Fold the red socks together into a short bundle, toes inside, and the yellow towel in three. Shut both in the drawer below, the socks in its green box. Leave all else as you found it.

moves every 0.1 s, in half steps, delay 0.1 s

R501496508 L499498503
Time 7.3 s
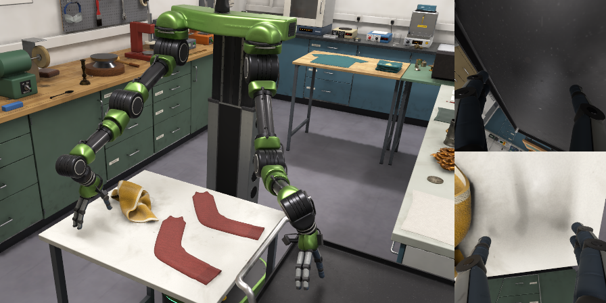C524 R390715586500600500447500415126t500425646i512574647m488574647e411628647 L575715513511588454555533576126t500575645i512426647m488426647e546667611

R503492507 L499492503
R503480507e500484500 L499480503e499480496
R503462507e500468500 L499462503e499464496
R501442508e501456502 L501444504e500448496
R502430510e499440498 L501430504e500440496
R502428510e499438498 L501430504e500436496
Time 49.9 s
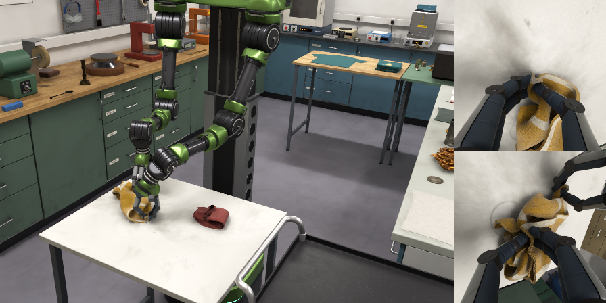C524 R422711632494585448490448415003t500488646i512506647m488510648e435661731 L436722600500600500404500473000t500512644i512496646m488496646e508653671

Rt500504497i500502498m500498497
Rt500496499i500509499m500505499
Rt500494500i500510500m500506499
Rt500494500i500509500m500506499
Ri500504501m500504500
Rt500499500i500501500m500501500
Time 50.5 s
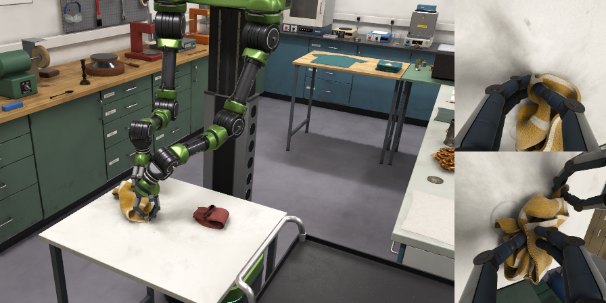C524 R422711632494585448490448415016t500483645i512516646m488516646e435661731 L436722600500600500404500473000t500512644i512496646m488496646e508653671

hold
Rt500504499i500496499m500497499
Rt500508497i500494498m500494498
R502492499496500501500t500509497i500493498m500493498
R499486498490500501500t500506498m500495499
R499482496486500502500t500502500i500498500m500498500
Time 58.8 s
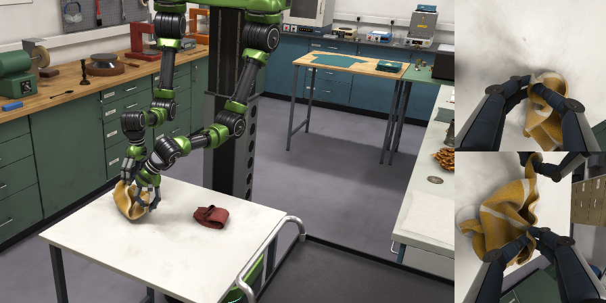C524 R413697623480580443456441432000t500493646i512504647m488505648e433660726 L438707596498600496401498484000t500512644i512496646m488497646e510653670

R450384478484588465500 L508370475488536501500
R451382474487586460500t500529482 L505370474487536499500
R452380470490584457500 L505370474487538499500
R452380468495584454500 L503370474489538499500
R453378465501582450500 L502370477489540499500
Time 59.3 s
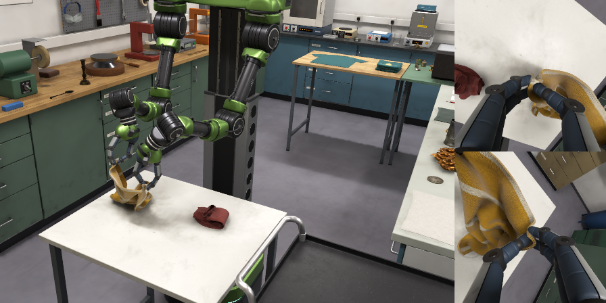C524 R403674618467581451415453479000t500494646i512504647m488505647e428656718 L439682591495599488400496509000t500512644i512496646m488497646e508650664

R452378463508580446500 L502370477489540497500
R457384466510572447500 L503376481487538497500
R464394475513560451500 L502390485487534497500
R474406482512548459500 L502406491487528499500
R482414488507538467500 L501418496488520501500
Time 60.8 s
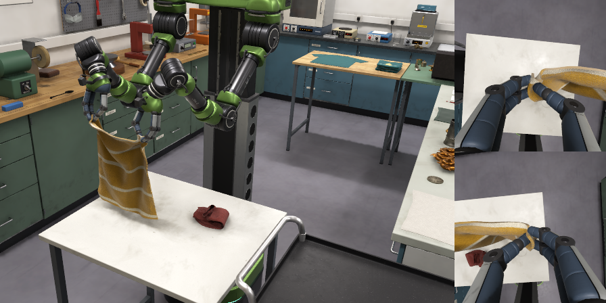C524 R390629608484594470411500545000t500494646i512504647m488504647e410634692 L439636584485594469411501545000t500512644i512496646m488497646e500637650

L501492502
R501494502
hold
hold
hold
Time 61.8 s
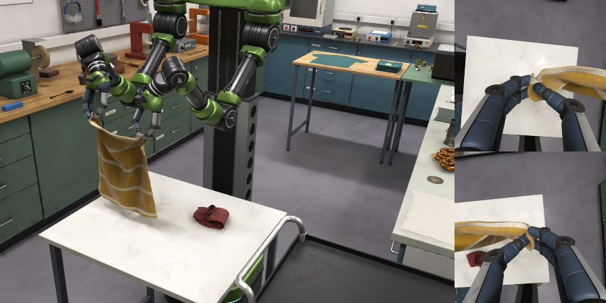C524 R390627608484593468411500545000t500494646i512504647m488504647e410634692 L438635584484593468411500545000t500512644i512496646m488497646e500637650

R503498503
hold
hold
hold
hold
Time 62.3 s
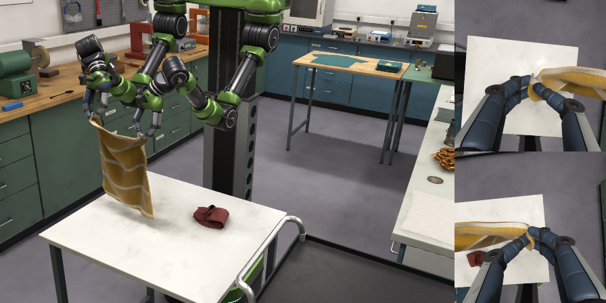C524 R391627608484593468411500545000t500494646i512504647m488504647e410634692 L439634584484593468411500545000t500512644i512496646m488497646e501637650

hold
hold
hold
hold
hold
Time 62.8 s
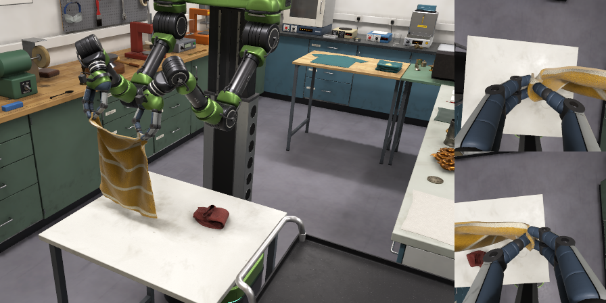C524 R391627608484593468411500545000t500494646i512504647m488504647e410634692 L439634584484593468411500545000t500512644i512496646m488497646e501637650

hold
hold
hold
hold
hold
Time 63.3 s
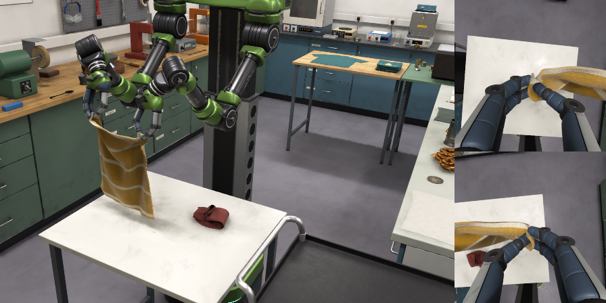C524 R391627608484593468411500545000t500494646i512504647m488504647e410634692 L439634584484593468411500545000t500512644i512496646m488497646e501637650

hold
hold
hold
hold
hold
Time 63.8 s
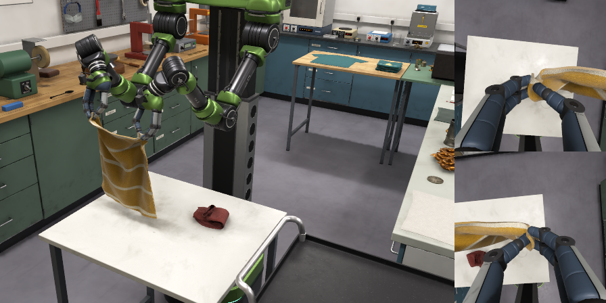C524 R391627608484593468411500545000t500494646i512504647m488504647e410634692 L439634584484593468411500545000t500512644i512496646m488497646e501637650

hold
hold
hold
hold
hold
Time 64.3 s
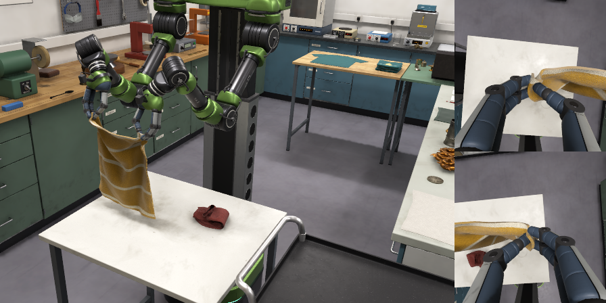C524 R391627608484593468411500545000t500494646i512504647m488504647e410634692 L439634584484593468411500545000t500512644i512496646m488497646e501637650

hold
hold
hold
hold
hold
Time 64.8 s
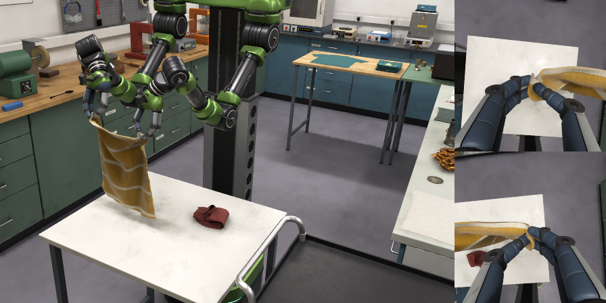C524 R391627608484593468411500545000t500494646i512504647m488504647e410634692 L439634584484593468411500545000t500512644i512496646m488497646e501637650

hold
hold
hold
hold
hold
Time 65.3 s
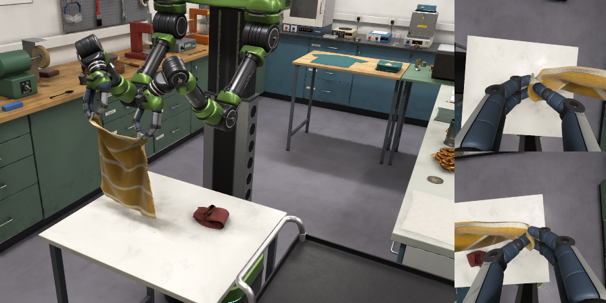C524 R391627608484593468411500545000t500494646i512504647m488504647e410634692 L439634584484593468411500545000t500512644i512496646m488497646e501637650

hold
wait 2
R505514511502500499500 L505514511502500499500
R512532522504500499500 L510534522504500499500
R522560542505500496500 L520560542505500496500
R531578560507500496500 L532580562507502496500
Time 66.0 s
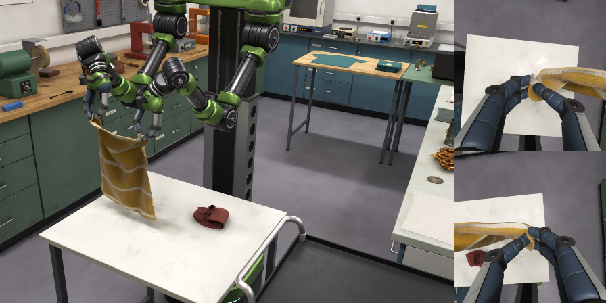C524 R391629609484594469411500545000t500494646i512504647m488504647e411635693 L439636585484594469411500545000t500512644i512496646m488497646e501638651

R542582584503500497500 L544584585503502497500
R551576602500500500500 L553578602500500500500
R559570614495500504500 L559570614495500504500
R562570618 L560568618
R559576614502500499500 L559570614502500499500
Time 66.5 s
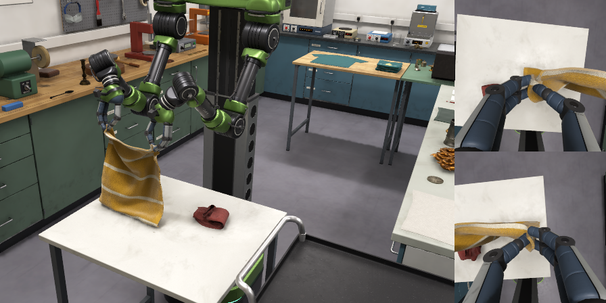C524 R399644625485594470411500545000t500494646i512504647m488504647e418650709 L447652601485594470411500545000t500512644i512496646m488497646e511652666

R557582609509500495500 L555576607509500495500
R553590602514500492500 L551582602514500492500
R550594598518500491500 L550586598518500491500
R550596596520500490500 L550586596518500491500
R550598596520500490500 L550588596520500490500
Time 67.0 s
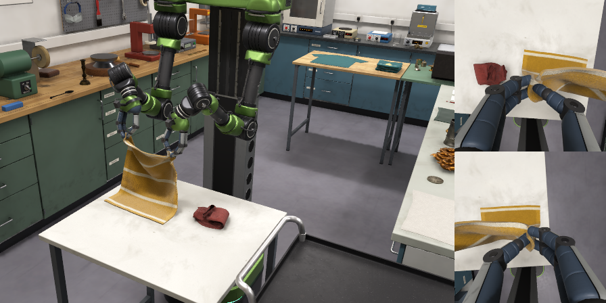C524 R410661647487596474411500545000t500494646i512504647m488504647e429661731 L458668622487596474411500545000t500512644i512496646m488497646e524662687

R548602592520500490500 L549588594518500491500
R546604591520500490500 L546590591520500490500
R545608587520500490500 L545590587520502490500
R543608588520500490500 L542590586520500490500
R542606584518500491500 L542588584518500491500
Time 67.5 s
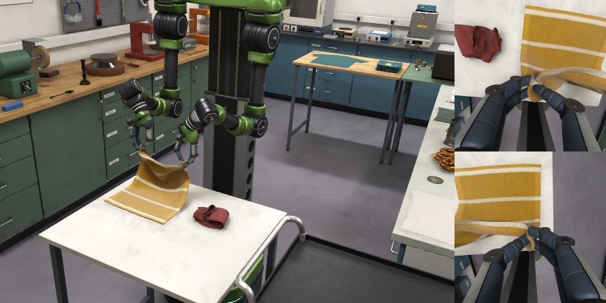C524 R420682665494599488411500545000t500494646i512504647m488504647e437664752 L468686641493599487411500545000t500512644i512496646m488497646e536665703

R538600579516500491500 L540582578518500491500
R533580566512500492500 L535566565514500492500
R524560549510500493500 L526548549511500495500
R514534529 L514530529
hold
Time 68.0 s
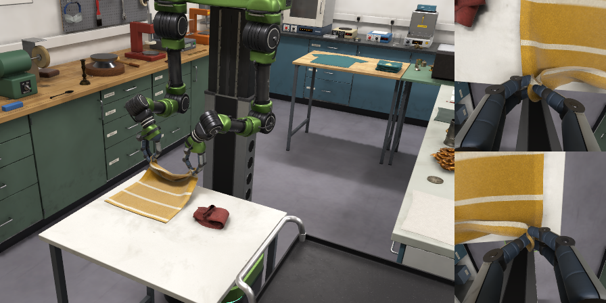C524 R427701680500600499411500545000t500494646i512505647m488504647e444664767 L475701656499600499411500545000t500512644i512496646m488497646e544664714

hold
hold
hold
R497498497495500504500 L497496497494500502500
R489498491490500507500 L492496492489500505500
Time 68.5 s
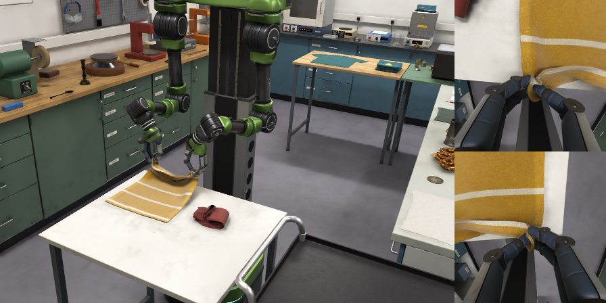C524 R428703682501600500411501545000t500494646i512505647m488504647e444663768 L476703657500600500411500545000t500512644i512496646m488497646e546664715

R480496479480500512500 L481496483480500510500
R471496469473500514500 L474496474473500514500
R462494459467498517500 L466494468467498517500
R459496455464498518500 L465496464464498518500
R461498457464498518500 L466498466464498518500
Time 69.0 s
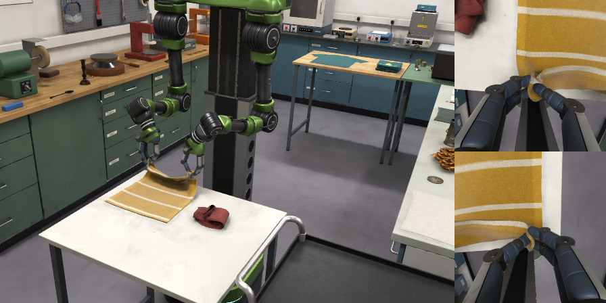C524 R423703677494599487411500545000t500494646i512505647m488504647e445663770 L472703653494599487411500545000t500512644i512496646m488497646e547663716

R466504460464500518500 L472504466464500518500
R473508464462500519500 L475510472464500518500
R481514468462500519500 L479514470462500519500
R484518471460500519500 L484518471460500519500
R486520473462500519500 L486518473460500519500
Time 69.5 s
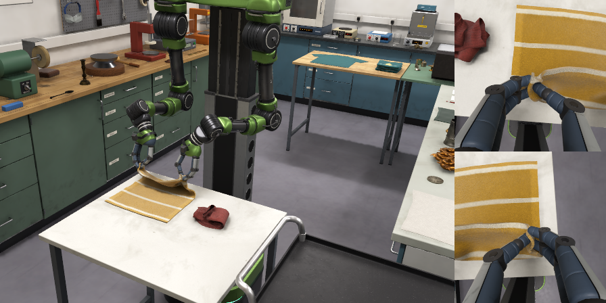C524 R416703667482591463410500544000t500494646i512504647m488504647e448662774 L465704645482591463410500544000t500512644i512496646m488497645e552662720

R487518477466500518500 L489518476466500518500
R489516482471500514500i500479488m500478487 L492516479471500514500
R491510490480500510500t500517489i500489493m500487492 L496510487482500509500t500484492i500510494m500509495
R491506496t500496497i500507498m500506498 L502504491t500501499i500493499m500491500
R492500500t500483500i500514500m500517500 L505500496t500513501i500480500m500479501
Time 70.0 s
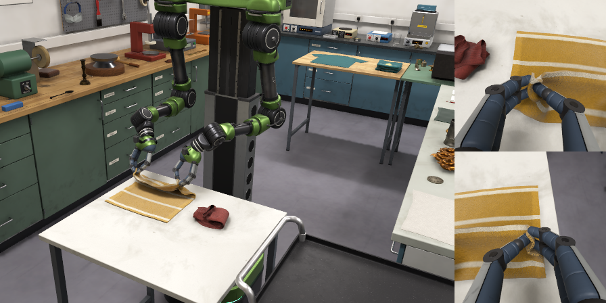C524 R414707662473578444410500544000t500495645i512505646m488504647e451661779 L463707640472578444410500544000t500512644i512496646m488497645e557661723

R493500504t500479501i500522501m500522500 L508500498t500515501i500479500m500478501
R493500504t500482501i500518501m500518500 L508500498t500513502i500484501m500483501
R493500506t500492501i500510501m500509500 L508500498t500505500i500493500m500493500
R493498506t500498500i500503500m500502500 L510500497t500501500i500499500m500499500
R495498504502500499500 L507498496
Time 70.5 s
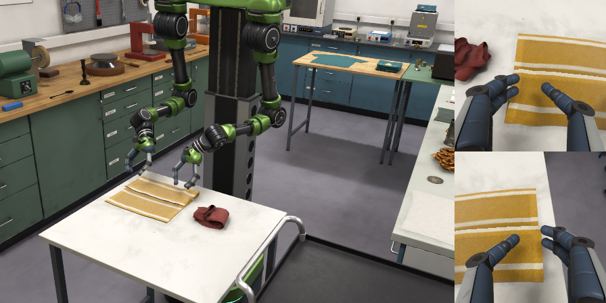C524 R412707663472577442410500544036t500473645i512526646m488526646e451660779 L464707639472577442410500544036t500527646i512474646m488474647e557660724

R492492494506500498500i500499500 L501492489503500497500
R486486481511500495500 L492486477511500495500
R479476460520500490500 L482476459520500490500
R470472444527500486500t500502500i500497500m500497500 L474470443529500486500t500497500i500502500m500503500
R466474431534500482500t500505499i500496499 L468474428534500482500t500495499i500503500m500504500
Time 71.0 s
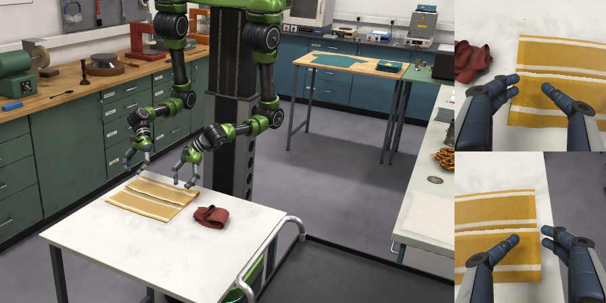C524 R410705661474580446410500544035t500474645i512526646m488526646e449662774 L464705636473580446410500544035t500527645i512475646m488474646e553662722

R466486422538500481500t500502500i500498500 L465486420538500481500t500498500m500502500
R467500420540500481500t500505499i500496499m500496499 L464500416540500481500t500494499i500504499m500504499
R471512417542500480500t500499500i500500501m500500501 L464514415540500481500t500501500i500500501m500499500
R473520416542500480500t500499501m500501501 L466520414540500479500t500502501i500499501
R475524416540500481500t500498501 L464524416540500481500t500503501m500499501
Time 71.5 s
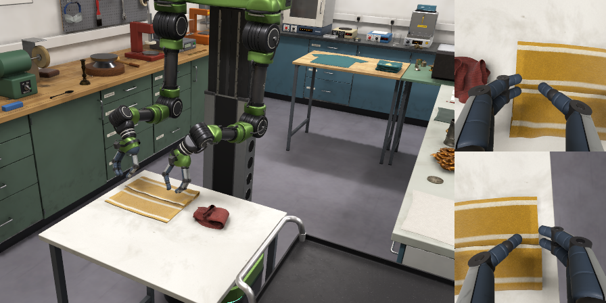C524 R403704646485594468410500544026t500478645i512521646m488522646e435664747 L457704621484594469410500544026t500521645i512478646m488478646e533664699

R476526420538500481500 L467524418538500481500
R477524425534500482500 L468524424536500482500
R482518441529500486500 L474518437529500486500
R486512456522500490500 L481512455522500490500
R494506477 L489506476
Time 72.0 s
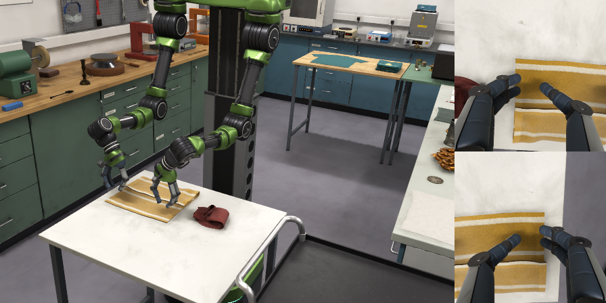C524 R398710630498600494410500544030t500476646i512523647m488523647e422656719 L450710605497600495410500544030t500524646i512477647m488477647e516656673

hold
hold
hold
hold
hold
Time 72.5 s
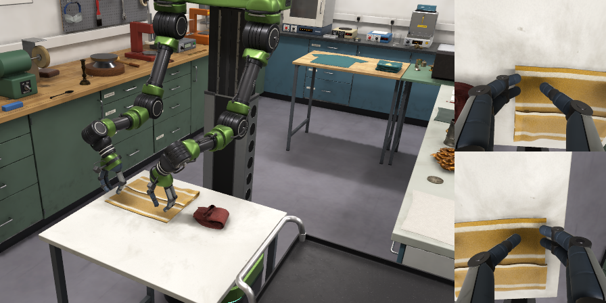C524 R398710627500600500410500544030t500476646i512523647m488523647e419653713 L449711602500600500410500544030t500524646i512477647m488477647e512653667

hold
hold
R500498500 L501498502
hold
hold
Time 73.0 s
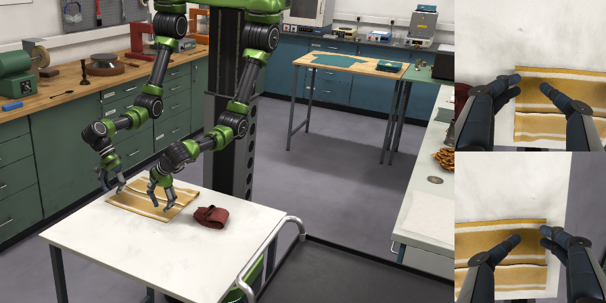C524 R397711627500600500410500544030t500476646i512523647m488523647e419653713 L449711602500600500410500544030t500524646i512477647m488477647e512653667

hold
R501514504 L501514502
R500528508 L502528506
R501542510 L502542506
R500548508 L502548506
R502546506 L501546504
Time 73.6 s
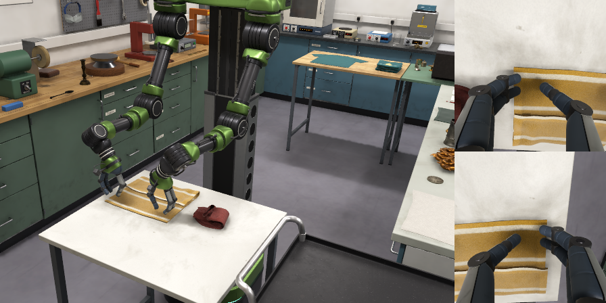C524 R397714627500600500410500544030t500476646i512523647m488523647e419653713 L449714602500600500410500544030t500524646i512477647m488477647e512653667

R501540504t500504500i500495500m500495500 L501540504t500496500i500505500m500505500
R504526501t500505500i500494500m500494500 L501528504t500495500i500506500m500506500
R506514500t500505500i500494500m500494500 L499514504t500495500i500506500m500506500
R508506500t500505500i500494500m500494500 L497506505t500495500i500506500m500506500
R508506500t500505500i500494500m500494500 L495506505t500494500i500506500m500505500
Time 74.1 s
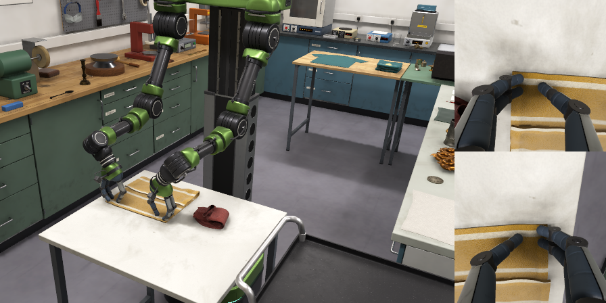C524 R398721628500600500410500544021t500480646i512518647m488518647e419652713 L448721602499600500410500544022t500521646i512482647m488482647e512652666

R508506498t500506500i500494500m500494500 L495506505t500494500i500506500m500505500
R508506498t500506500i500494500m500494500 L495506505t500494500i500506500m500505500
Rt500506500i500494500m500495500 L495506505t500493499i500506500m500505500
R506504500t500506500i500494500m500495500 L495508505t500498499i500506500m500505500
R506506500t500506500i500494500m500495500 L496508507i500506500m500505500
